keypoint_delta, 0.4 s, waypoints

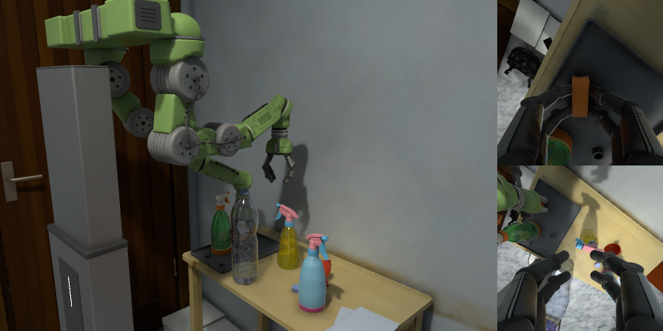R 108 350 1346, 0 100 0, 96 0 -27, 30, tips 19 -23 147, 18 23 146, -18 24 147, -18 -23 147. L -27 660 1521, 0 100 0, 95 0 -31, 19, tips 19 17 146, 18 -18 146, -18 -17 146, -18 17 146. Base. Camera 681, 0 22 98, 100 1 0

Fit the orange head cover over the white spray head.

R500500500496500501504500499t501500500i500500500m500500500r500501500 L500494500485501505514500495t500491497i500513496m500513496r500487495 B500500500
